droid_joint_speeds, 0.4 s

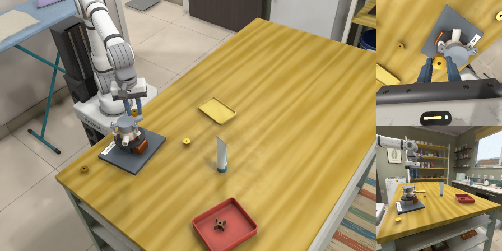R joints 25 5 93 0 81 -160, 463 -189 211, 1 0 -100, -71 -71 0, 26. Torso joints 459. Camera 1236 -738 1025, -49 52 -70, 77 63 -7

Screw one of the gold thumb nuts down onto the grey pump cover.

[0.03, 0.00, 0.02, 0.01, -0.02, -0.18, 1.00, 0.000]
